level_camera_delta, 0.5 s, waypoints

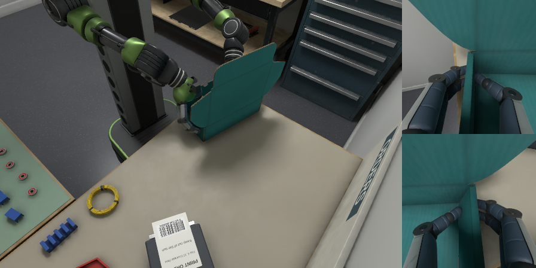R 9 592 498, 36 71 -61, -81 -9 -58, 20, tips 0 -20 142, 12 18 144, -12 16 144. L 195 593 622, 57 57 -59, -79 18 -59, 4, tips 0 16 142, 12 -6 147, -12 -3 146. Base. Camera 1447, 1 78 62, 100 -2 0

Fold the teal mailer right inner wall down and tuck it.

R498507496499501510515t500491504i500510502m500511502 L499508501498502499496t500489496i500517491m500515492 B500500500
